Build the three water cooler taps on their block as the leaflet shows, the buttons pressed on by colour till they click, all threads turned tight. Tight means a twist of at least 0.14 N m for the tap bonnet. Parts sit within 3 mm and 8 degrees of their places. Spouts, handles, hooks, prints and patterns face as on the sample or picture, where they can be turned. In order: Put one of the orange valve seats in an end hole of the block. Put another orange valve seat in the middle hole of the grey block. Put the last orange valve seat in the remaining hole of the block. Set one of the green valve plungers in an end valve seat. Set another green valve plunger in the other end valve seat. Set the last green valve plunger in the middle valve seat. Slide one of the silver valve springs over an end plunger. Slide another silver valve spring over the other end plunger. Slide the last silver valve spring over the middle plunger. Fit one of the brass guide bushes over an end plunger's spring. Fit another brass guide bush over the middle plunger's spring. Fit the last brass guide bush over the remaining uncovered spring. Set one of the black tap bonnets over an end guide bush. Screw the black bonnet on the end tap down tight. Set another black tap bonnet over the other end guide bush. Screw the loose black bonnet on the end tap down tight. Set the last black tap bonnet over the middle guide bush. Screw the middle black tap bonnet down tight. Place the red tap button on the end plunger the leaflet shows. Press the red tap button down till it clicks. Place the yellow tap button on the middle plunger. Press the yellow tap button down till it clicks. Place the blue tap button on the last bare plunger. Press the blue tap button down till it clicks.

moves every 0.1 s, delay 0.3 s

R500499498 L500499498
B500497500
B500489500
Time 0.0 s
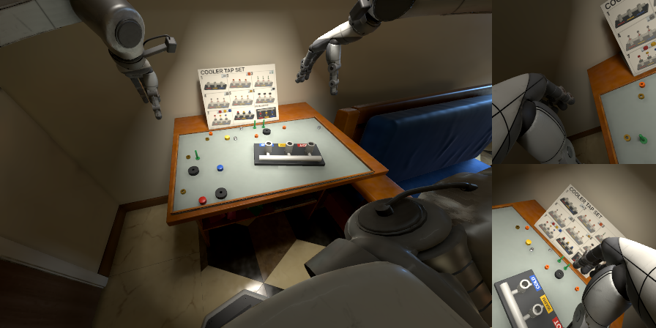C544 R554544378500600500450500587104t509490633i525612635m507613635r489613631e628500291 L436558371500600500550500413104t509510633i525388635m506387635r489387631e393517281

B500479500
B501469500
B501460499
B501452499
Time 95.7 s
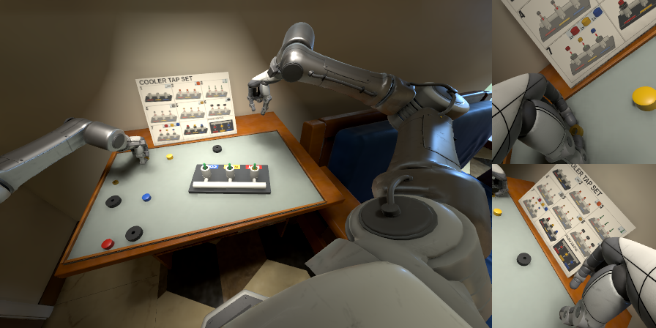C544 R515573396500600500430500571016t515528634i517574636m507547580r489543571e611548343 L393624385498600505525505403006t517466623i518435624m507453575r489456566e379563273

L545481484499503500500
L546482484e506494507
L546484484500502500500e507494508
L547485484500503500500
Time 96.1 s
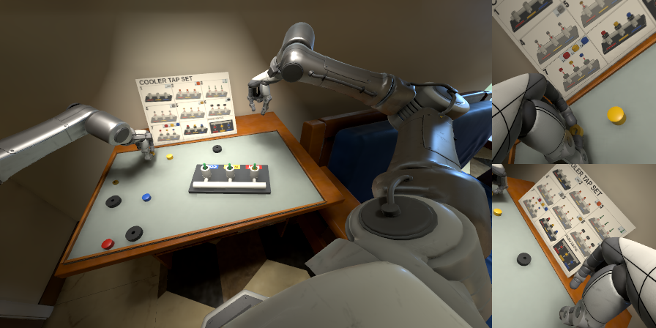C544 R515573396500600500430500571016t515528634i517574636m507547580r489543571e611548343 L406615381498600506522506403006t517466623i518435624m507453575r489456566e378556273

L548485484
L547486484499502499500
L547487483499503499500
L547488483
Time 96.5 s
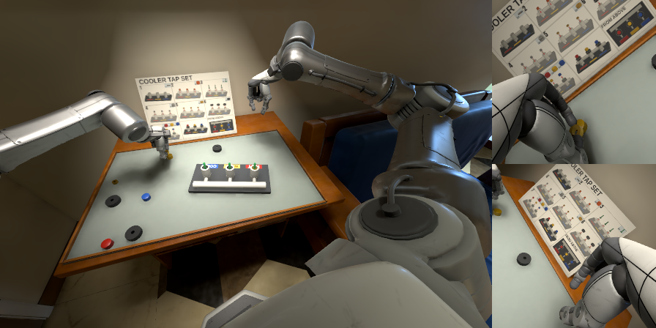C544 R515572396500600500430500571016t515528634i517574636m507547580r489543571e610548343 L427607374498600506518506402006t517466623i518435624m507453575r489456566e380551276

L547488484500502500500
L547489484500503500500
L548489483
L548490483499502500500
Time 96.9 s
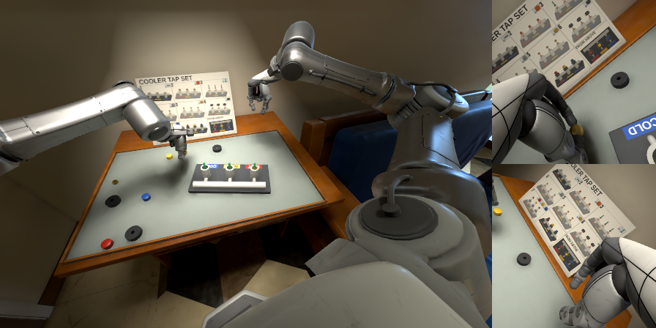C544 R515572396500600500430500571016t515528634i517574636m507547580r489543571e610548343 L448602368499600506515506401006t517466623i518435624m507453575r489456566e386547282

L548491484499503500500
L545493484500503500500e529499517
L541496485
L530501489500502499500
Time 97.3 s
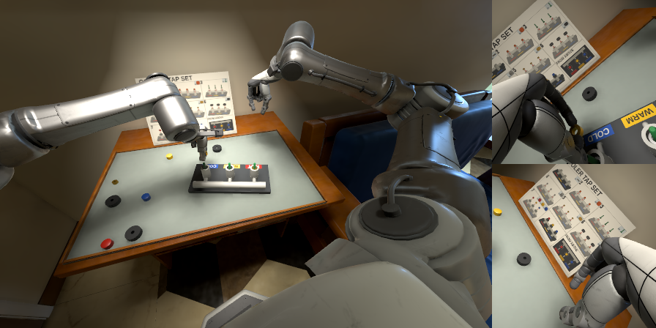C544 R514572396500600500430500571016t515528634i517574636m507547580r489543571e610548343 L469597361499600505512505401006t517466623i518435624m507453575r489456566e397543290

L517506493t500496498i500502499m500499499
L507505496
hold
hold
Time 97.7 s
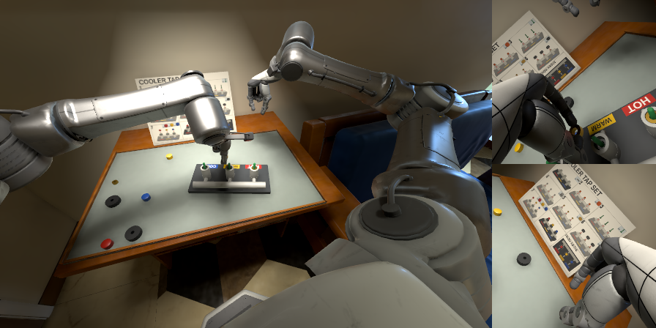C544 R514572396500600500430500571016t515528634i517574636m507547580r489543571e610548343 L486596356499600505509505401006t517466623i518435624m507453575r489456566e407542296

hold
L500505498t500498500
L499511497
L499511498
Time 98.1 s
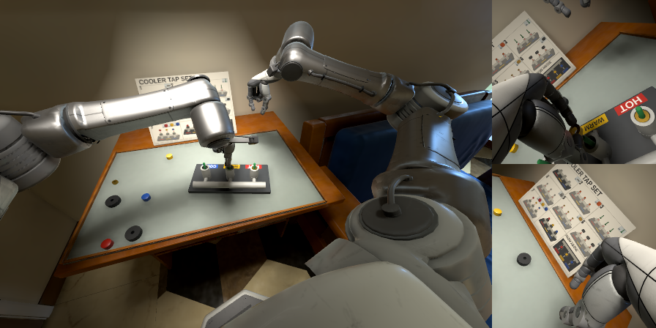C544 R514572396500600500430500571016t515528634i517574636m507547580r489543571e610548343 L489598355500600505508505400006t517465622i518434624m507452574r489456566e409543296

L500509499
L500511498
L500512498t500498499
L499510499t500499500i500501500
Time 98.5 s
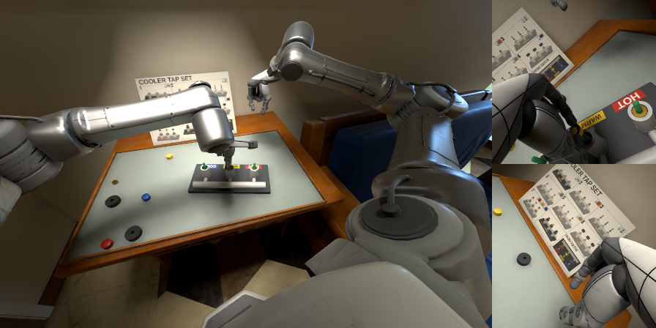C544 R514572396500600500430500571016t515528634i517574636m507547580r489543571e610548343 L488601355500600505508505400006t517465622i518434624m507452574r489456566e409545296

L499507499t500501500i500499500
hold
Lt500501500i500499500
Lt500501500i500499500
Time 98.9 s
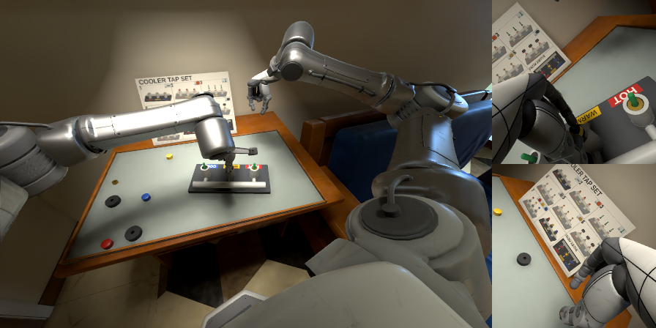C544 R514572396500600500430500571016t515528634i517574636m507547580r489543571e610548343 L489606355500600505508505400006t517466622i518434624m507452574r489456566e409548297

Lt499503500i499496500
Lt499505500i499495500m500500503r500501503
Lt499504500m500500505r500501504
hold
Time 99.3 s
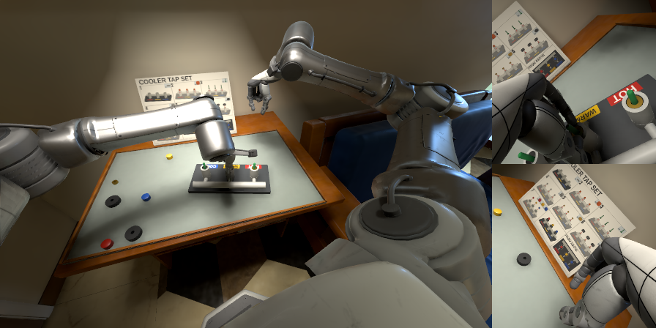C544 R514572396500600500430500571016t515528634i517574636m507547580r489543571e610548343 L489607355500600505508505400008t517467622i518433624m507452574r489456566e409548297

Lm500500503r500500502
L500498499i500500499
L499489499r500500501
L496480498500499500500m500500501
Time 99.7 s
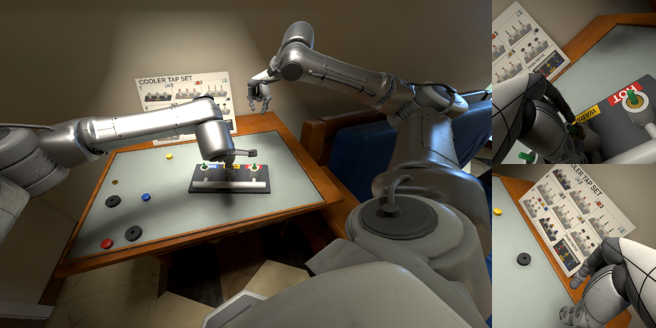C544 R514572396500600500430500571016t515528634i517574636m507547580r489543571e610548343 L489607355500600505508505400015t516471622i517428624m507453578r489457570e409548297

L480479498500498500500
L462485497500498500500e471496485
L451492497500498500500e463501479
L448498497500498500500e462504476
